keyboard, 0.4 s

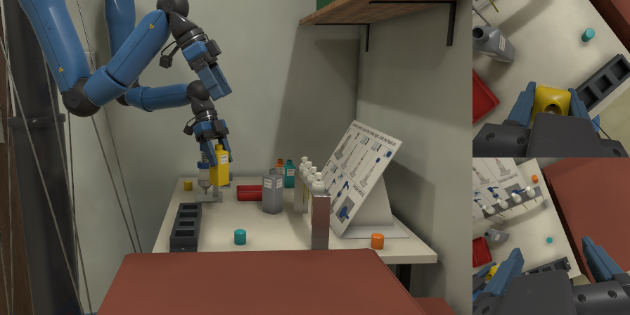R -36 70 1028, 49 87 -8, -16 0 -99, 94. L -48 290 1260, 31 89 -33, -73 0 -69, 48. Base. Camera 466, 0 22 98, 100 1 0

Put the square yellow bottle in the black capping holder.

L> a34 f14 s89 e14 x5
